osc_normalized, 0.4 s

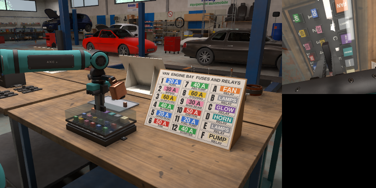R 480 -147 119, 0 1 -100, 100 3 0, 14. Base. Camera -164 -961 483, 72 63 -28, 65 -76 -1

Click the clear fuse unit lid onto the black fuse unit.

[-0.003, 0.011, -0.002, 0.000, 0.000, 0.000, 1.00, 0.000, 0.000, 0.000]
